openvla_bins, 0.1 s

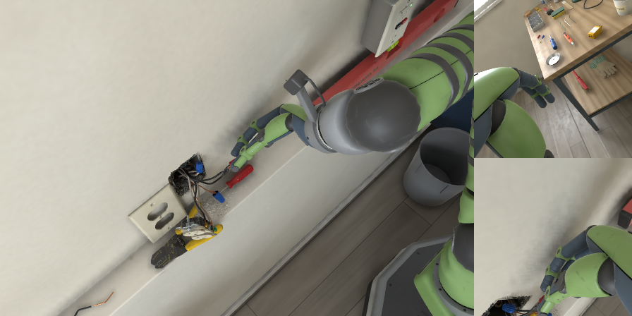R 6 1 636, -71 51 48, 17 -54 82, 11, tips 14 28 146, 23 54 143, 5 56 144. L 257 453 385, 7 45 89, 75 -62 25, 118, tips 15 27 141, 23 -110 144, 6 -110 144. Camera 688, -6 -45 -89

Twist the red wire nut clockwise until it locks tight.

129 128 129 150 110 123 32 128 128 128 128 128 128 128 128 128 128 128 128 128 128 128 255 128 128 128 128 128 128 128 128 128
